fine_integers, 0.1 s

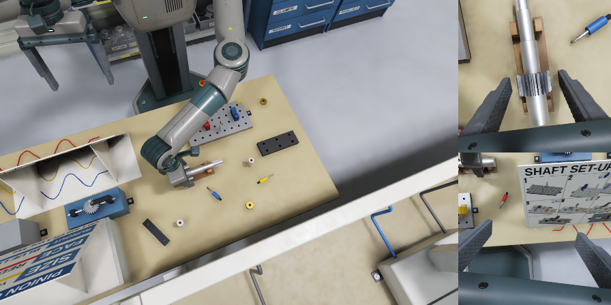R 427 -296 352, 24 -6 -97, -23 -97 0, 128. L 660 -128 29, 1 21 -98, 100 -2 0, 72. Camera 960 -148 942, -32 20 -93, 40 92 6
42715,-29626,35172,30680,-3537,3768,12800,65989,-12762,2932,-21364,-20874,-2254,7206

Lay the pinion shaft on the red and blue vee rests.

42706,-29632,35172,30671,-3532,3770,12800,65969,-12757,2917,-21374,-20877,-2253,3206
